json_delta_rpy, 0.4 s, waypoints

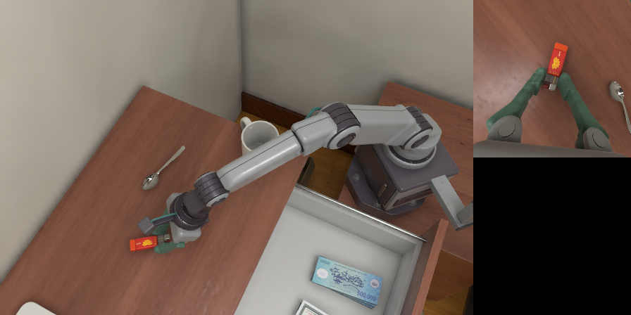R 636 70 894, 54 -4 -84, -10 -100 -1, 22. Camera 556 379 1768, -12 -44 -89, -95 32 -3

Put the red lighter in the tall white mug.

{"arm": {"position": {"x": -64.7, "y": -28.5, "z": 81.3}, "rotation": {"roll": 15.9, "pitch": 9.5, "yaw": -18.6}, "grip": 0.00}}
